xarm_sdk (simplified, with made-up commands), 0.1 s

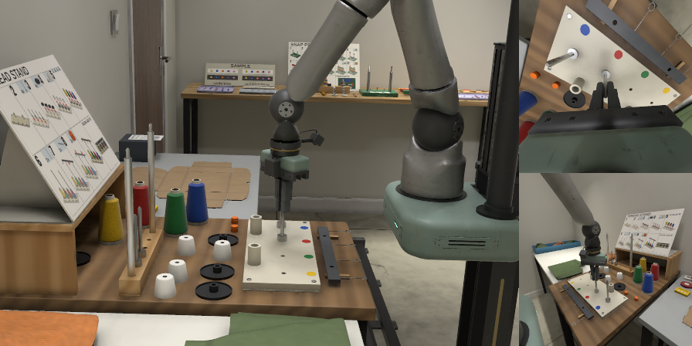R 396 115 900, 0 0 -100, -63 78 0, 7. Camera 442 1478 1353, 1 -96 -27, -100 -1 2
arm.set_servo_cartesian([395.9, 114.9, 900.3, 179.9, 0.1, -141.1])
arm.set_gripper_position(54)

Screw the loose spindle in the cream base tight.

arm.set_servo_cartesian([395.7, 115.0, 899.3, 179.9, 0.1, -167.6])
arm.set_gripper_position(170)
